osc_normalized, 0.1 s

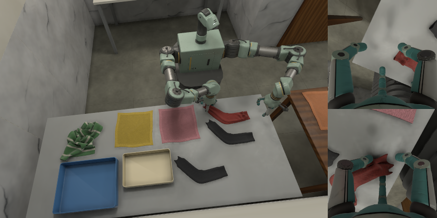R 308 36 814, 0 0 -100, -96 29 0, 61, tips 0 -33 146, 36 21 146, -34 20 146. L 414 388 893, -1 1 -100, 90 -44 -1, 80, tips 0 48 147, 42 -24 147, -41 -24 147. Base. Camera 956 -269 2029, -48 0 -88, 9 99 -5

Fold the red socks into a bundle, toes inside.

[0.004, 0.004, 0.000, 0.000, 0.000, 0.000, 0.20, 0.000, 0.006, 0.000, 0.000, 0.000, 0.000, 0.008, -0.004, 0.000, 0.000, 0.000, 0.000, 0.000, 0.000, 0.000, -0.12, 0.000, 0.000, 0.000, 0.000, 0.000, 0.000, 0.000, 0.000, 0.000, 0.000, 0.000, 0.000]
